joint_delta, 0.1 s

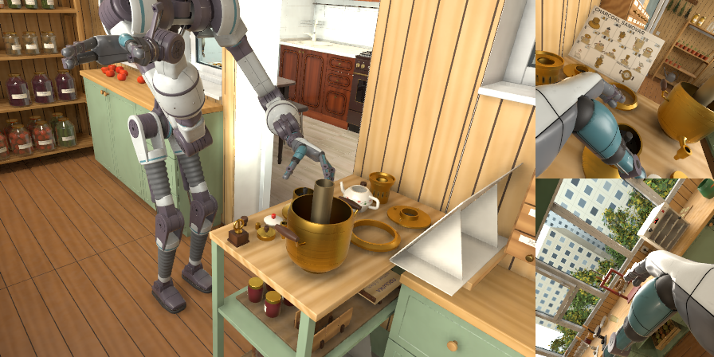R joints 38 -15 25 137 -62 -62 103, 525 -537 561, 81 -59 -3, -59 -80 -8, 119, tips 21 -14 152, 34 129 154, 9 130 154. L joints 24 35 -39 112 -1 -42 107, 660 64 129, 40 -71 -58, -87 -49 -1, 119, tips 21 14 152, 33 -130 154, 9 -131 154. Torso joints 540. Base. Camera 1365 -955 708, -59 68 -43, 74 67 5

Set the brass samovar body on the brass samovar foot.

R499499500500499501502500t500500500i500499500m500500500 L501499500499500500499500t500495501i500502501m500501500 B500500500
